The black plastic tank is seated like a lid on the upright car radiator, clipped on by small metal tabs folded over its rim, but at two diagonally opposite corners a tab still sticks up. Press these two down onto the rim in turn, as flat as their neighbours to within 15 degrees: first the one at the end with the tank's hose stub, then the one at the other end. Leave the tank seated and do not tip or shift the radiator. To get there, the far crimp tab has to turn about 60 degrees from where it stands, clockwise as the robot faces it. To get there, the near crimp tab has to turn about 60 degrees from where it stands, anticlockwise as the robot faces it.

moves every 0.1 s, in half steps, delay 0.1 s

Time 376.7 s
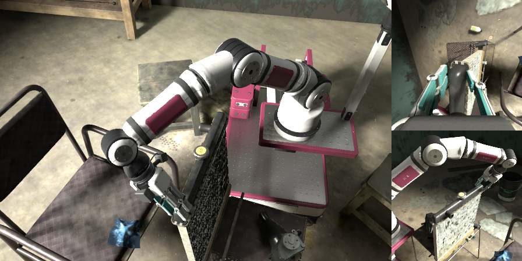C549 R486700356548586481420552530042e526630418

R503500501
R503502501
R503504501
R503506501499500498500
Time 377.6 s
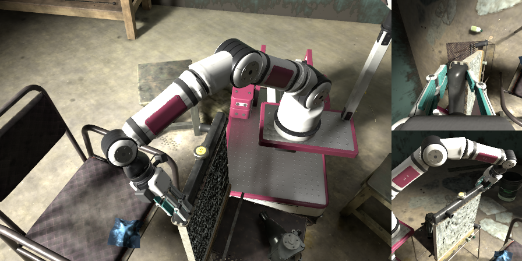C549 R486701356549585481420552529044e525630418

hold
hold
R506514500501500497505
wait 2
R506516500
R506520500499500498490
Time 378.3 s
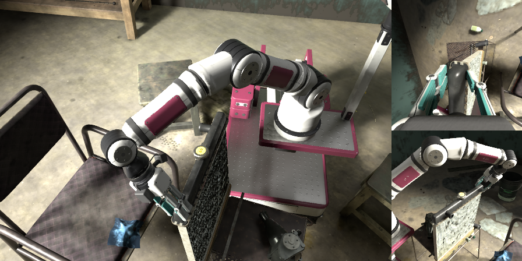C549 R486701356549585481420552529043e525630418

R509524501
R509526501
R509530501499500496500
R511534500500500494500
R511536500
R511538500499500492500
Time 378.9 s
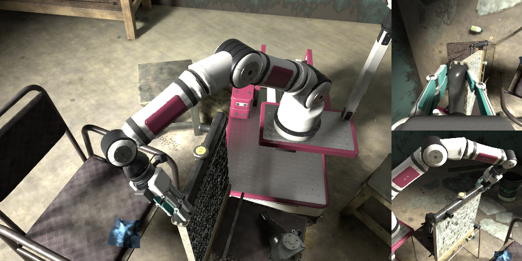C549 R486701356549585481420552529043e525630418

R511540500498500490500
R513542499
R513542499498500488500
R511542500497500486500
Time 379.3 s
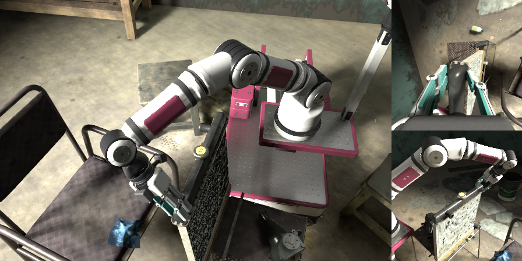C549 R486701356550585481421553529043e525631418

R511542500497500486500
R511542500497500486500
R511540500497500486500
R511540500
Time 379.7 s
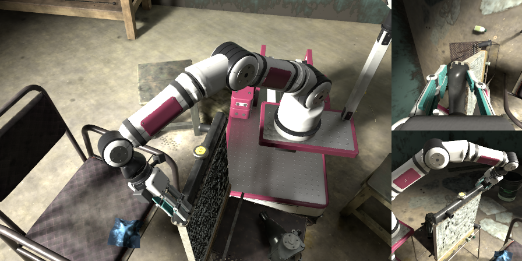C549 R486701356553582480423557528043e523633418

R511540500498500488500
hold
R513540499498500488500
hold
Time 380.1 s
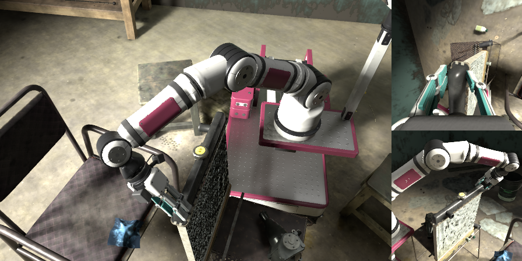C549 R485701356554582479423558528043e522634418

hold
hold
hold
R511540500
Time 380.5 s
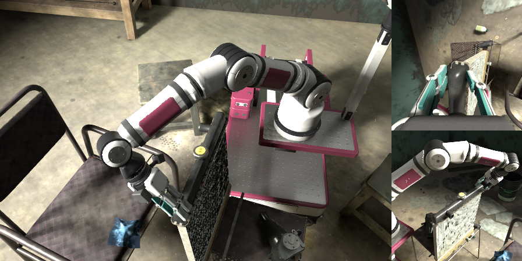C549 R486701356554581479424558528043e522634418

hold
hold
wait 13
R511524500497500493500
R509510501499500496500
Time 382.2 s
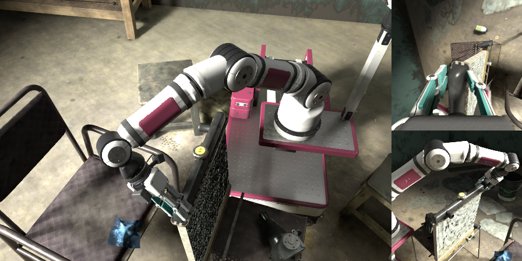C549 R485701356554581479424558528043e522634418

R506502500499502498500
R504498500499502496504
R503496501
R503494501
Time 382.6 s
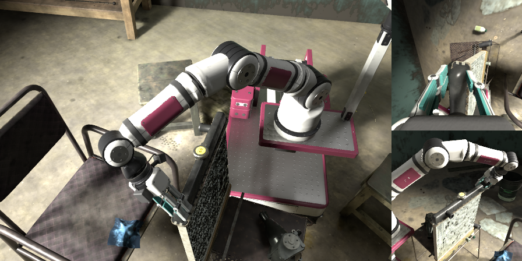C549 R486701356553582479423557528042e523632419

hold
R503496501498500501506
R500494500
R500492500
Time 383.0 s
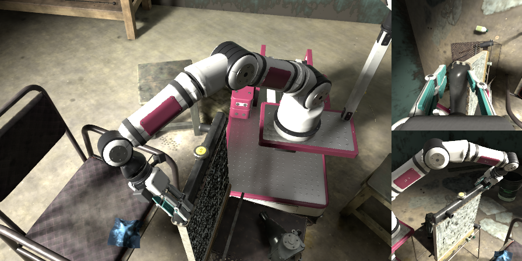C549 R486700356554581479424558528049e523632419

R503492501502500506500
R503492501505500513500
R504494500509500522500
R504496500511500528500
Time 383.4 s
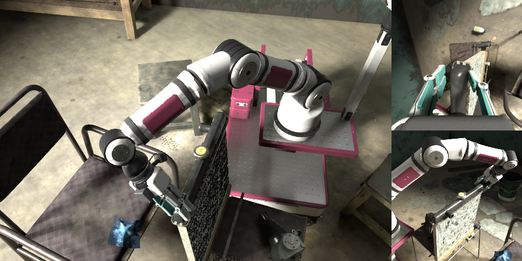C549 R486699355550584480421554529049e525630419

R504496500512500530500
R503498501512500530500
R504500500511500528500
R504500500510500526500
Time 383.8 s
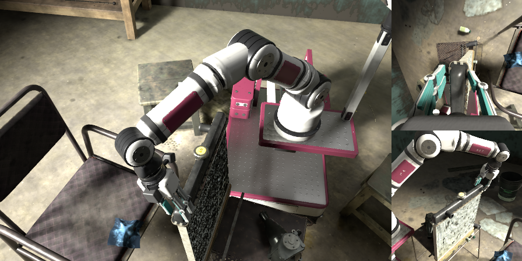C549 R486700355531594487412534533049e534622417

R504498500508500521500
R504496500506500515500
hold
hold
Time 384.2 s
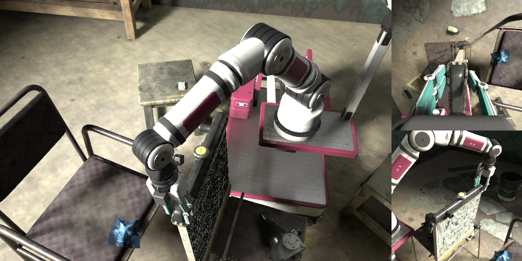C549 R487700355517598493408518534049e541617415

hold
R499500503501498502484
R499504503
R499506503
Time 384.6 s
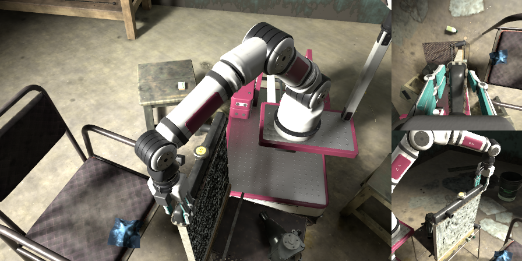C549 R487700355515599494407516534046e542617415

R500506504
R501504502
R503502501
R503502501
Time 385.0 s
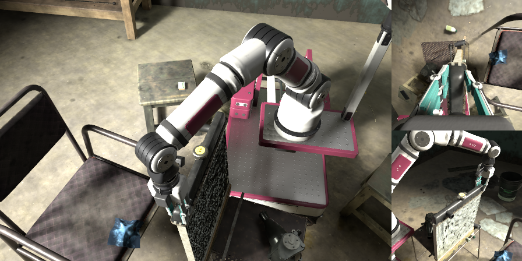C549 R487702356515599494407516534033e541617415

R503506501
R503510503501500497500
R505514502
R505516502499500496500
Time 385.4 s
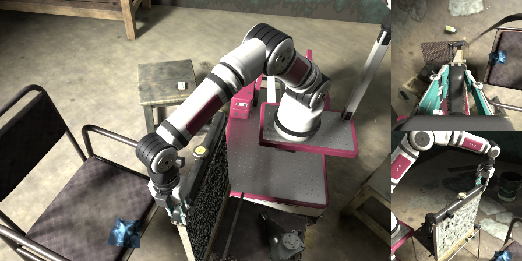C549 R487703355515599494407516534034e541618415

R505520502499500496494
R503522503
R505526502500500494500
R508530503499500492500
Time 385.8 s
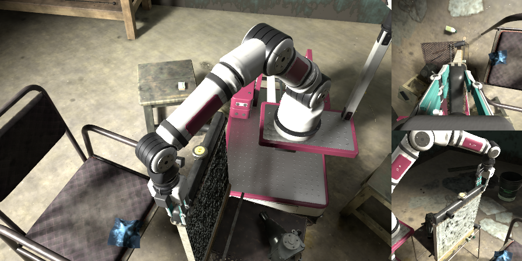C549 R487703355515599494407516534033e541618415

R510534503498500490489
R510536503
R510538505498500488500
R510542505
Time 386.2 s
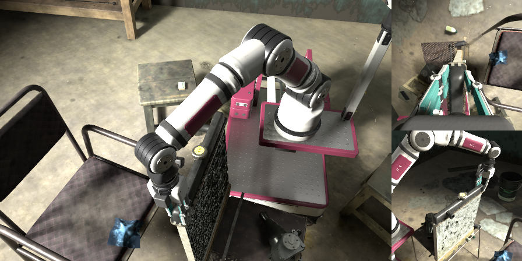C549 R487703355515599494407517534032e541618415

R512544504497500486500
R511544502496500484500
hold
R510544505497500486500
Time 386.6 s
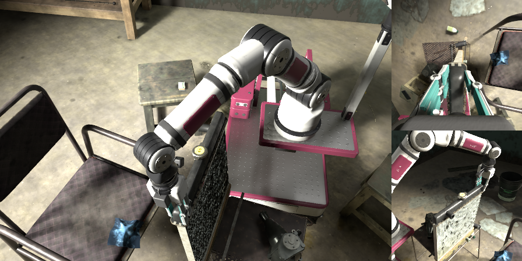C549 R487703355517598493408519534032e540619415

R512544504497500486500
hold
hold
hold
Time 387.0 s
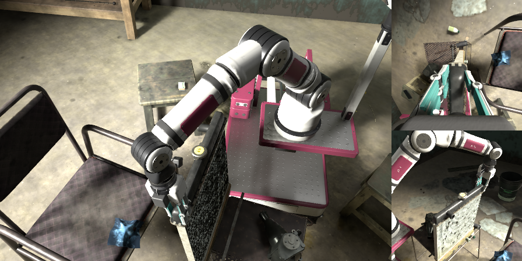C549 R486703355518598492408520534032e539619415

hold
R510528503499500492500
R508514503501500497500
R507504502502500499500
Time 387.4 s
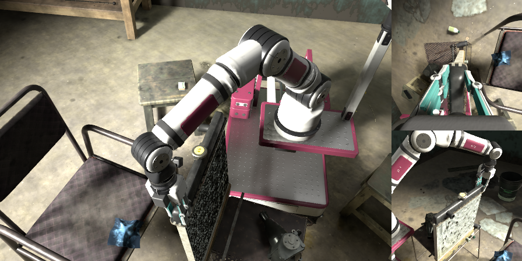C549 R487703355518598492408520534032e539619415

R505498502500500500510
R503496501
R503496501499500498508
R503494501
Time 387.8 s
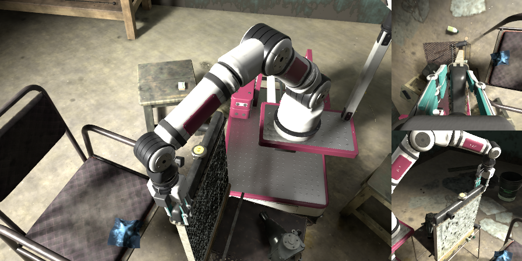C549 R487703355517598493408519534044e540618415

R501490502
R498486501
R500480500
R499466503
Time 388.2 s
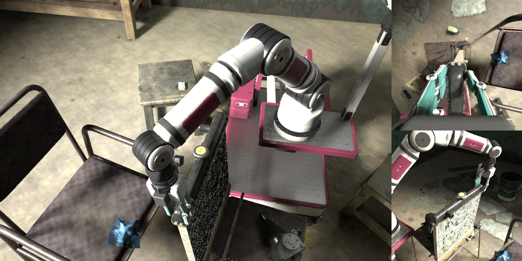C549 R487701355518598493408519533044e540618415

R497448503
R493424505
R493408505500500500540
R493416505500500500540
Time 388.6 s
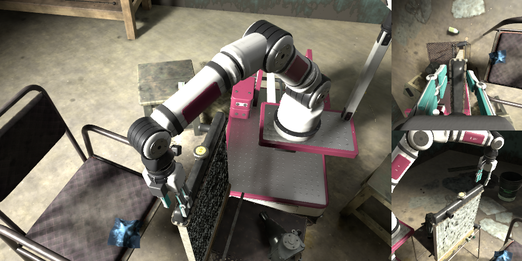C549 R486688356518598492408519533044e541616417

R495438504499500498540
R499468503501500497526
hold
R503498501500500500500
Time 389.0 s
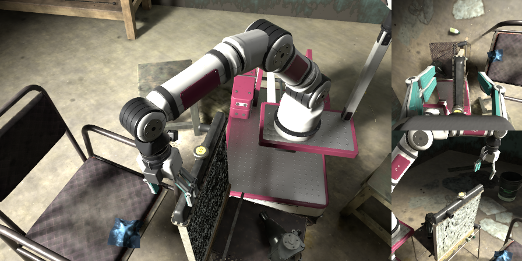C549 R485678356519598493408520533089e541616417

hold
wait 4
R501498502
hold
hold
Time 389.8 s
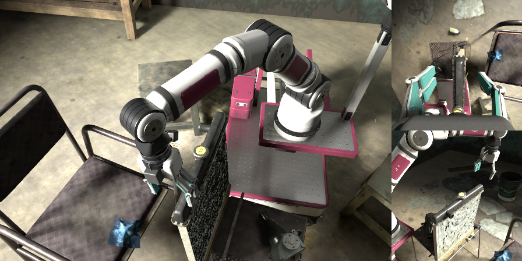C549 R485678356518598492408520533089e541616417

hold
hold
hold
hold
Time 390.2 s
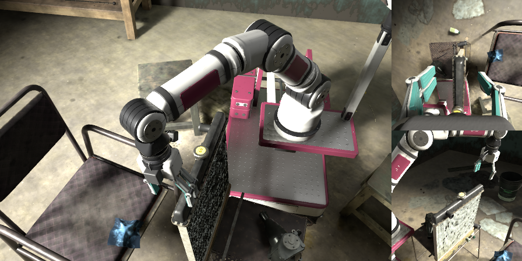C549 R485678356518598493408520533089e541616417

hold
hold
hold
hold
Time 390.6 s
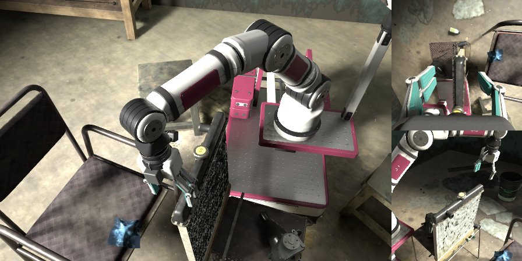C549 R485678356518598493408520533089e541616417

done
